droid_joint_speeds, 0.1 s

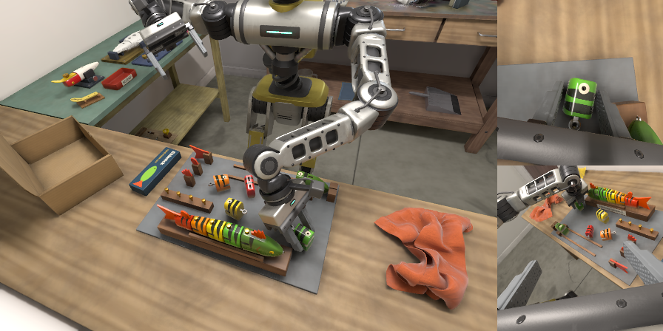R joints 67 101 -42 139 -50 46 -5, 331 -195 284, 47 71 -52, 73 -64 -22, 110. L joints 78 14 -80 58 -131 102 112, 592 191 43, 15 48 -87, 95 -31 0, 44. Torso joints 396. Base. Camera 899 217 595, -63 -29 -72, -34 94 -7

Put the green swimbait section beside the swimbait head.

[0.00, -0.01, 0.00, 0.00, -0.01, 0.00, 0.01, 0.00, -0.04, -0.02, -0.02, -0.05, -0.02, -0.06, 0.00, 0.60, 0.000, 0.000, 0.000, 0.00]
